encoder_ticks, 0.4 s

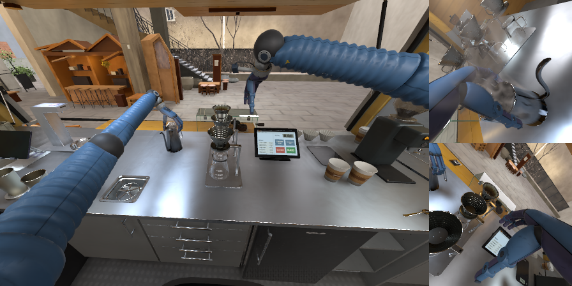R joints 110 40 -87 107 -105 86 -113, 712 -115 405, 0 0 -100, 100 0 0, 116, tips 15 -27 139, 23 111 142, 6 111 142, -11 111 137. L joints 79 23 -48 33 90 -102 -89, 951 345 155, 0 0 -100, 14 99 0, 91, tips 15 12 144, 23 -94 142, 6 -94 142, -10 -95 138. Torso joints 438. Camera 91 5 608, 84 4 -54, 5 -100 0
3303,2507,1058,3269,853,3028,764,116,15,-27,139,23,111,142,6,111,142,-11,111,137,2952,2314,1501,2420,3072,893,1040,91,15,12,144,23,-94,142,6,-94,142,-10,-95,138,438

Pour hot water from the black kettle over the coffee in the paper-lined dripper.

3303,2507,1058,3269,853,3028,764,116,15,-27,139,23,111,142,6,111,142,-11,111,137,2952,2313,1501,2420,3072,893,1040,76,15,3,142,23,-85,142,6,-85,142,-10,-86,138,438
